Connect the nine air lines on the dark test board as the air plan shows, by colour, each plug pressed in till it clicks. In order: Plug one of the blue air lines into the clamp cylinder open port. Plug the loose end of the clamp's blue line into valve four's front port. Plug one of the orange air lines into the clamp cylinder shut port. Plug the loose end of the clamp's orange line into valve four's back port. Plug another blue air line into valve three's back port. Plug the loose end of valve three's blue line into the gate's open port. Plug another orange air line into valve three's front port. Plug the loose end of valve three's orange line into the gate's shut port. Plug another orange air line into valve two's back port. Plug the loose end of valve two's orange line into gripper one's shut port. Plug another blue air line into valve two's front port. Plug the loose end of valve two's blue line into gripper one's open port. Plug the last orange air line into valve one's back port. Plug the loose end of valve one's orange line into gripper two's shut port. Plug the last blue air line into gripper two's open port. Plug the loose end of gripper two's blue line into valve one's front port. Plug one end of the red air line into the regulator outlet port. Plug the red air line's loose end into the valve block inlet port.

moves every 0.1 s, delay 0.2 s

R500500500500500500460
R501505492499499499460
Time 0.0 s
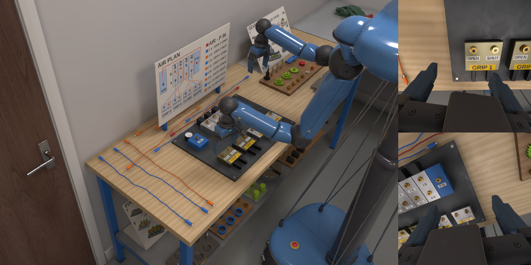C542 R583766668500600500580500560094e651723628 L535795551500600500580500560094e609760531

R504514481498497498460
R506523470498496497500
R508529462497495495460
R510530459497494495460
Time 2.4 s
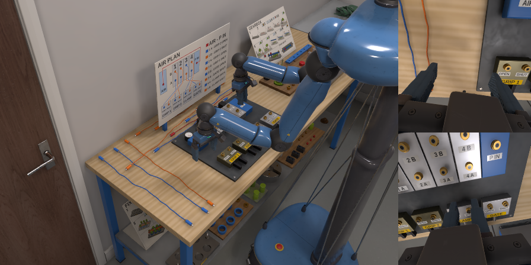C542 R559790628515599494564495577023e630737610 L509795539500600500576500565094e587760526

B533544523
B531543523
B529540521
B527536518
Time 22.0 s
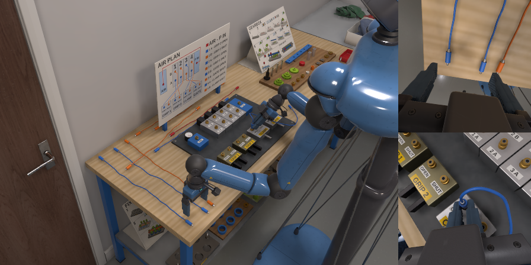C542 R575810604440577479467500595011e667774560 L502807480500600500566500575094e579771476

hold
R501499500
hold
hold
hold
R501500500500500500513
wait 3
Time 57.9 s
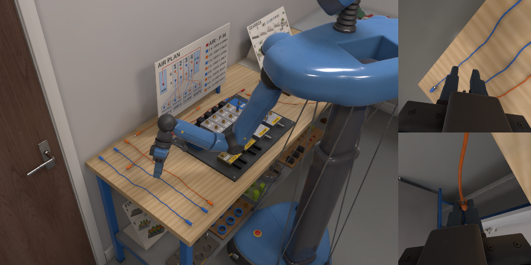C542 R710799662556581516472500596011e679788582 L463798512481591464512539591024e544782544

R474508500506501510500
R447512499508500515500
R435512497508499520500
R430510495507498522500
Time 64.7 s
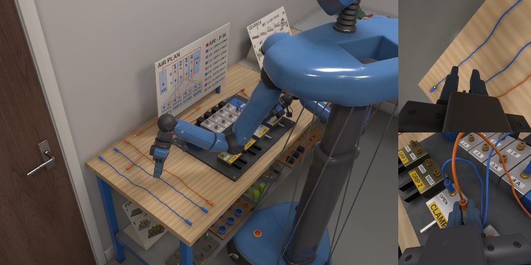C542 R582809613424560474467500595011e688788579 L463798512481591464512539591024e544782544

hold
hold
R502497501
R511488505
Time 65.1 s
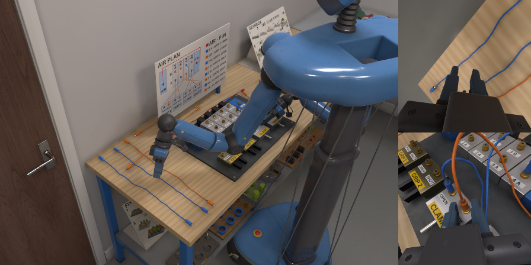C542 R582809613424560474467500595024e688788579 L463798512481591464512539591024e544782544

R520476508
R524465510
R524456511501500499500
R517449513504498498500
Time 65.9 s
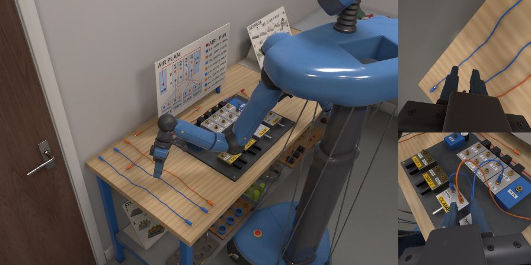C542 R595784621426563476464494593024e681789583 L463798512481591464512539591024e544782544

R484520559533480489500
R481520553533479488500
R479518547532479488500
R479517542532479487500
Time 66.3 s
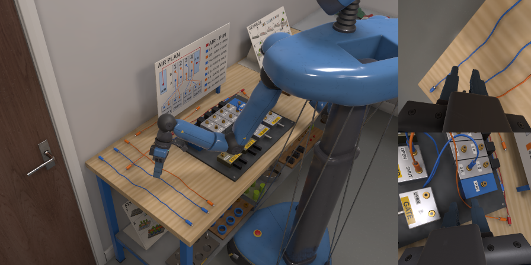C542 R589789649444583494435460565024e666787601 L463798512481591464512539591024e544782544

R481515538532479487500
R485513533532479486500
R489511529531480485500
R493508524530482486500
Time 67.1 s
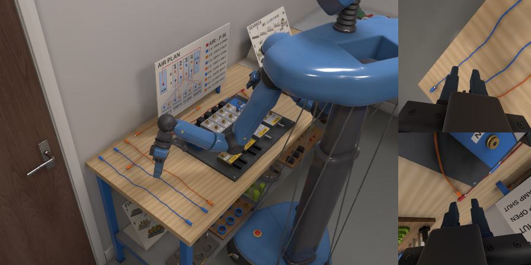C542 R578800677470583547405477480024e654783606 L463798512481591464512539591024e544782544

R500514509515491492500
R499516507510495495500
R500516505505498498500
R500509502
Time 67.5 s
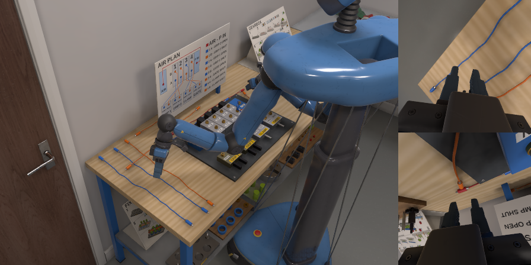C542 R579805682473573563407498462024e657785601 L463798512481591464512539591024e544782544

R500503500500500500500
R500500500
hold
R499500502
R497505509500501500500
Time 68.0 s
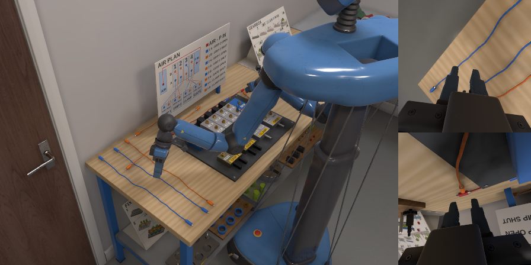C542 R578809683473572564408500461024e658785601 L463798512481591464512539591024e544782544

R495510515500502500500
R494512519500502500500
R494513520
R495515518500501500500
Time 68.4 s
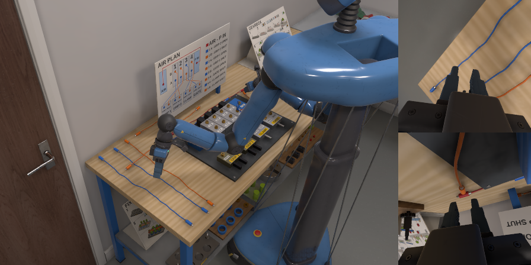C542 R577812687474572565407500463024e656784603 L463798512481591464512539591024e544782544

R495516515
R496516510
R498514506
R500511503
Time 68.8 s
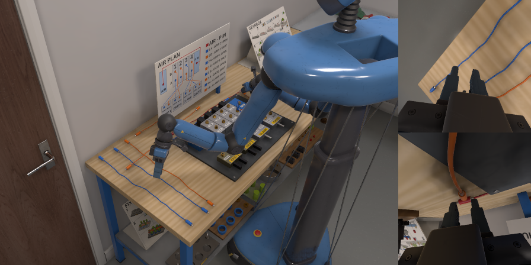C542 R574819695475572565407500464024e652782607 L463798512481591464512539591024e544782544

R500506502
R500503500
hold
hold
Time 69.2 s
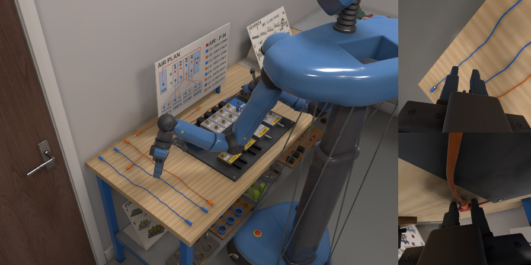C542 R574822696475572565407500464024e651782608 L463798512481591464512539591024e544782544

R500502500499500500476
hold
hold
hold
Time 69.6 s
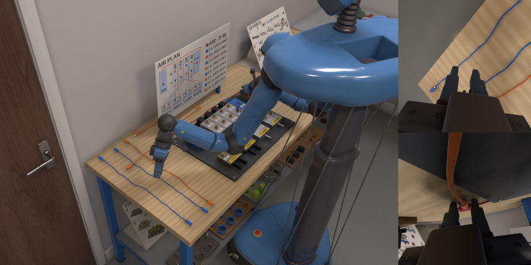C542 R574822696475572565407500464024e651782608 L463798512481591464512539591024e544782544

hold
hold
hold
R499502500500500500500
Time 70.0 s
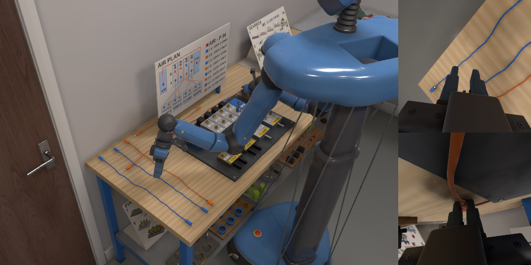C542 R574822696475572565407500464011e651782608 L463798512481591464512539591024e544782544

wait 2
R499487500499500500500
R499472497497502501500
R495465490489507505500
R490467482480512508500
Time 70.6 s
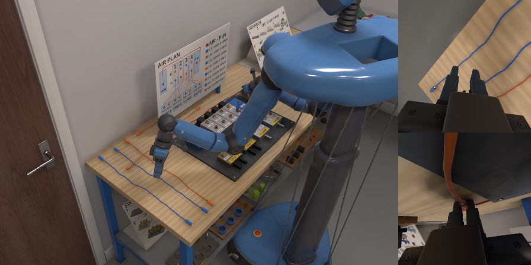C542 R574820696475572565407500464011e651782608 L463798512481591464512539591024e544782544

R484475477471516510500
R479483472466518510500
R474482467463519509500
R471476463462519507500
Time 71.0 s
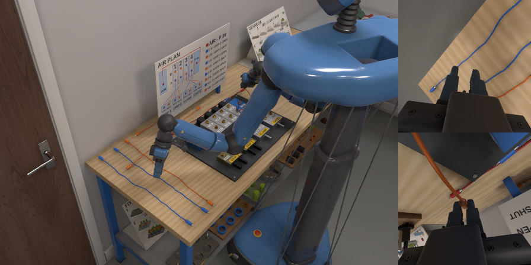C542 R570807689475585547403481483011e645778613 L463798512481591464512539591024e544782544

R469467460462518507500
R470461457461517507500
R475459456461517507500
R481461458461517506500
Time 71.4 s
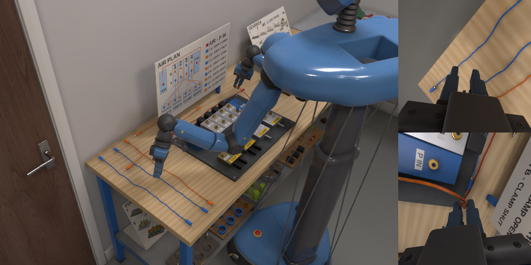C542 R557797674471596504407471524011e633767624 L463798512481591464512539591024e544782544

R488474464462514504500
R494491470465512503500
R497516481476508502500
R499536491488504501500
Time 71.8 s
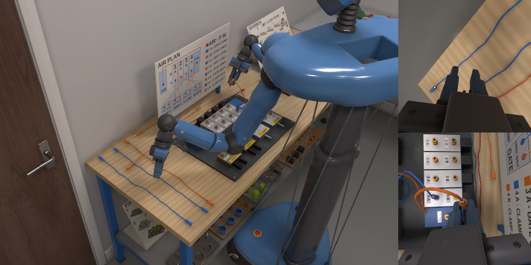C542 R549782657459582461420487558011e629761630 L463798512481591464512539591024e544782544

R501540496
R501536498499500500500
R501529499
R501521500
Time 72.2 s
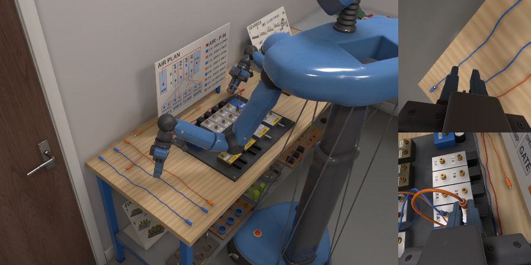C542 R548794651454571447424500565011e633764629 L463798512481591464512539591024e544782544

R501511500
hold
hold
hold
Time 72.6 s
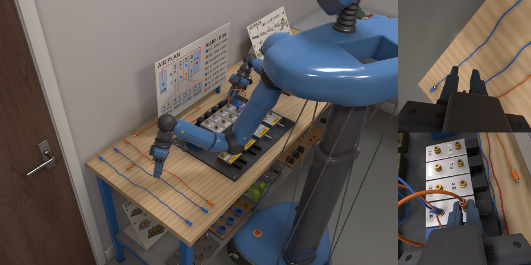C542 R548803651454571446424500565011e634765628 L463798512481591464512539591024e544782544

hold
hold
R500500499
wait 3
R500503500500501500500
R501507500
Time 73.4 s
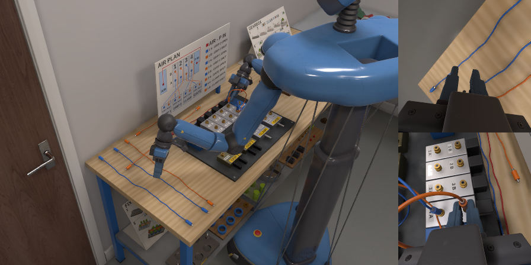C542 R548803651454571446424500565011e634765628 L463798512481591464512539591024e544782544

R501508500
R500507501
R500507500
R500506500
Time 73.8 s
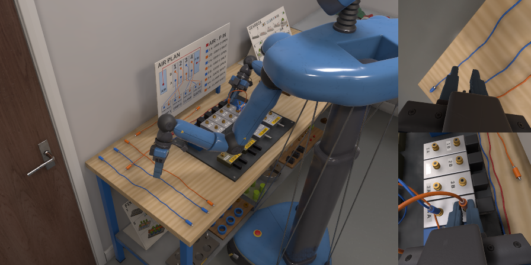C542 R548806651453571447425500566011e634766627 L463798512481591464512539591024e544782544

R501505500
hold
hold
R501507500
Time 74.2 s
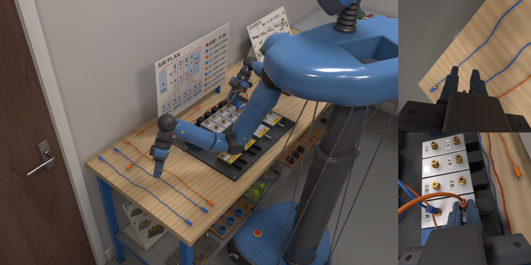C542 R548807651453570447425500566011e634766628 L463798512481591464512539591024e544782544

R501511500
R501513500
R501515500
R501514500
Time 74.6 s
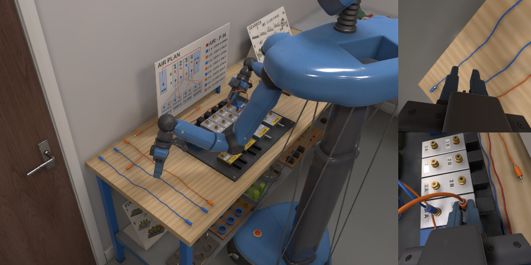C542 R548808651452569446425499566011e634765628 L463798512481591464512539591024e544782544

hold
R501507500
R501503500
R501500500
R501498500
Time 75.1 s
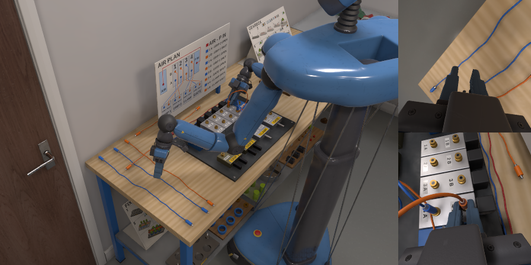C542 R548809651452569446425499566011e634765628 L463798512481591464512539591024e544782544

hold
hold
hold
R501499500
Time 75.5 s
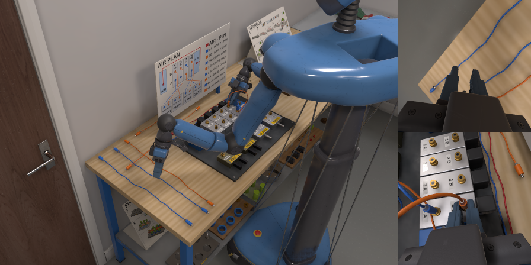C542 R548809651453571447425500566011e634766627 L463798512482591464512539591024e544782544

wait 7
R501499500500500500513
hold
hold
hold
hold
R500500500
R501498501
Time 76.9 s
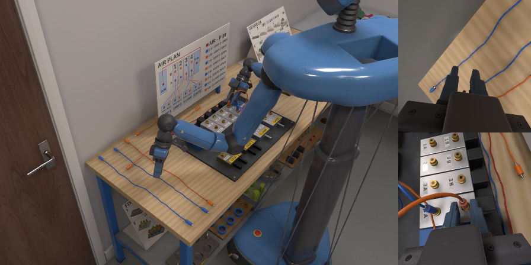C542 R548809651453571447425500566024e634766627 L463798512481591464512539591024e544782544

R506487508
R512474515
R515462519
R516453519
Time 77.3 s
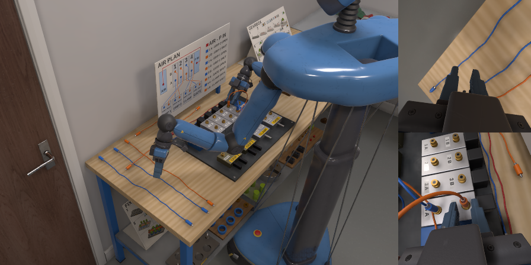C542 R549807652453571447425500566024e635766628 L463798512481591464512539591024e544782544

R513444515500502500500
R514443514502505499500
R526461525507514497500
R538482539511522496500
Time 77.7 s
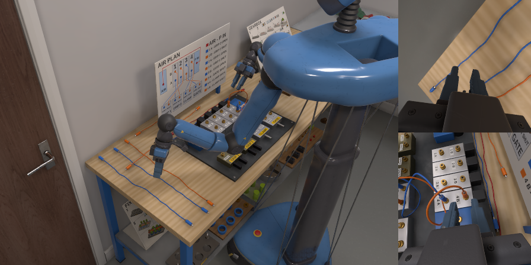C542 R556787660452571448426500567024e636764633 L463798512481591464512539591024e544782544

R544493547512523497500
R546495551512520498500
R547496551511517497500
R548496550510516496500
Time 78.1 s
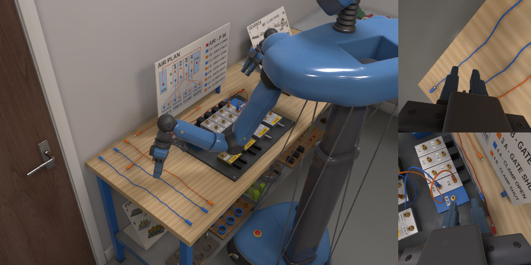C542 R570775675445579473447492584024e644767634 L463798512482591464512539591024e544782544

R549495548509516496500
R551495547509516495500
R553495546509515493500
R554495545508515492500
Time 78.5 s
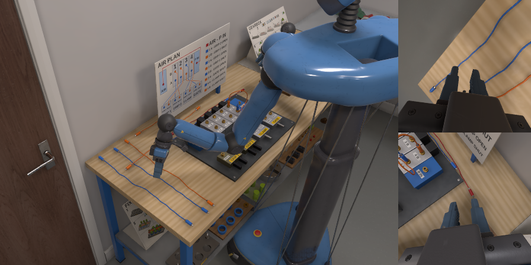C542 R592773696445584499468480593024e653769637 L463798512481591464512539591024e544782544

R554495544507516492500
R555496543507516491500
R553497540505515489500
R550496536504514489500
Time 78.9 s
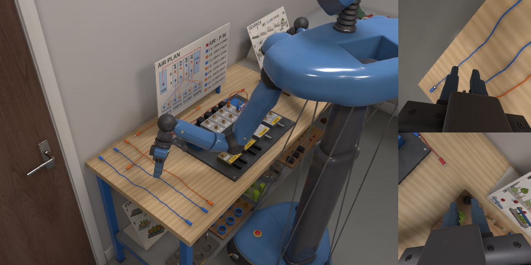C542 R615771715457588520488472595024e660767642 L463798512481591464512539591024e544782544

R545496532503513489500
R540496528502512489500
R534497524501510490500
R529497520500508491500
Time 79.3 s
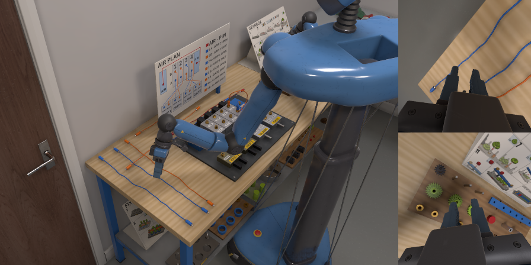C542 R637769731476591533503467594024e665763649 L463798512481591464512539591024e544782544

R523497516500506492500
R518497512500505494500
R510498506500503496500
hold
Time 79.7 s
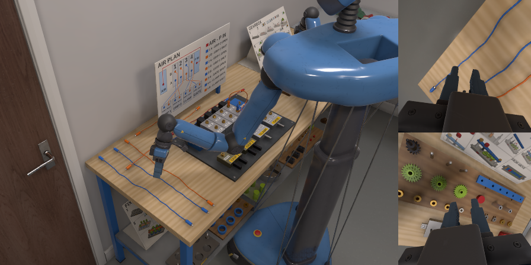C542 R650768740493593535510466594024e666757654 L463798512481591464512539591024e544782544

hold
B499501500
B492504499
B479509498
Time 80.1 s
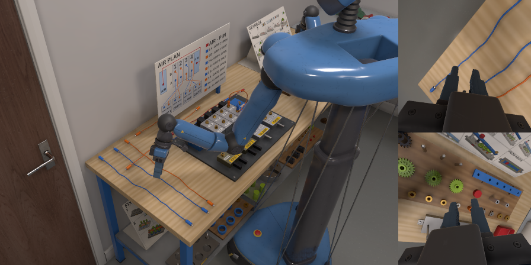C542 R653767742497594535511466593024e666756655 L463798512481591464512539591024e544782544

B466514497
B458517497
B455519497
B456519496
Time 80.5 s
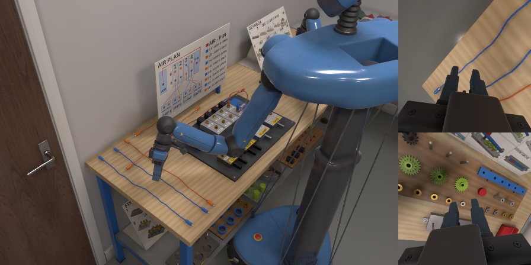C542 R653769734497594534512467593024e666756646 L462798506481591463513540591024e543782536

B462517496
B472512498
B486506499
hold
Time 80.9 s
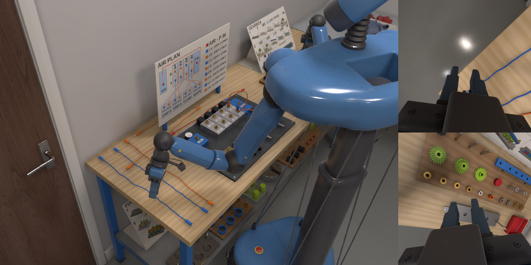C542 R654766710498593535513465593024e666756625 L461799484481592465514538591024e542782516

hold
hold
hold
hold
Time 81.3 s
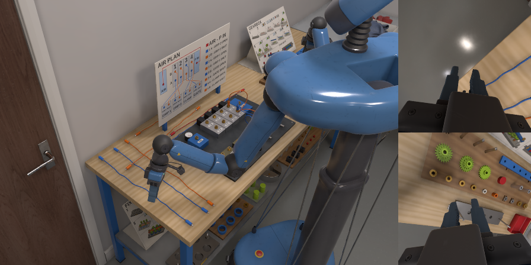C542 R654768708498594535513466593024e666756621 L460798482481591464514539591024e542782513

hold
hold
hold
L500499504499501500500
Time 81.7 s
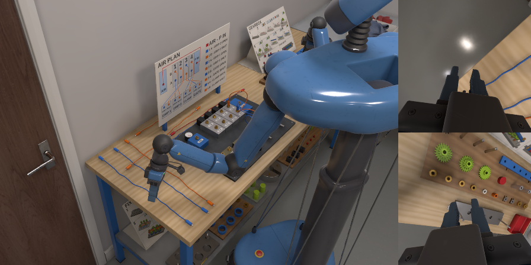C542 R654767708498594535513466593024e666756621 L460798482481591464514539591024e542782513

L501500514495506497500
L502502526491512494500
L502503540488519492500
L502503550486524489500
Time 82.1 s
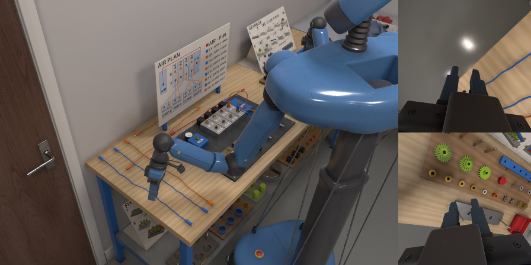C542 R654768708498594535513466593024e666756621 L461798485481590462518541589024e542782514

L503505557485528487500
L502506561485531486500
L501508563485532486500
L501508563486532485500
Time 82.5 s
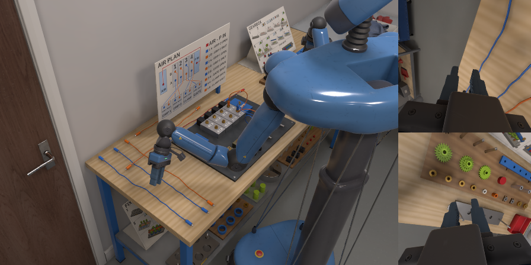C542 R654767708498594535513466593024e666756621 L462800505479584451553552567024e546784522

L501508563487531484500
L500507563487531484500
L500505564486531485500
L500502564486530486500
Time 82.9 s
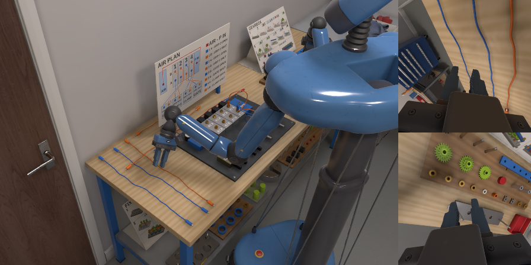C542 R654767708498594535513466593024e666756621 L462803533472578444587546520024e547783532

L501499561486527488500
L502498556487524489500
L502499550488522491500
L502500544489519493500
